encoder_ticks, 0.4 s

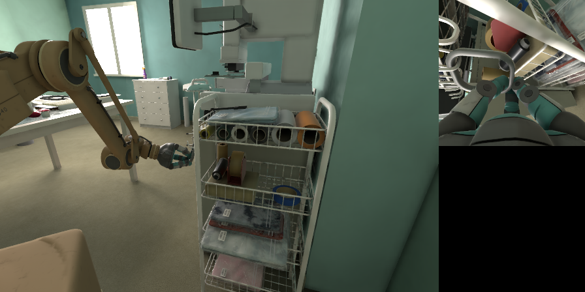R joints 30 72 149 -70 79 -87, 507 -503 757, -28 -90 -33, 22 28 -94, 5, tips 0 -16 121, 10 6 120, -11 6 121. Torso joints 13. Camera -250 -277 1121, 84 -41 -36, -44 -90 0
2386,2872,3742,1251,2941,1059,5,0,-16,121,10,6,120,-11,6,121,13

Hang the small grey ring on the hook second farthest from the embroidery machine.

2387,2872,3742,1251,2941,1058,7,0,-17,120,12,7,121,-12,6,121,13
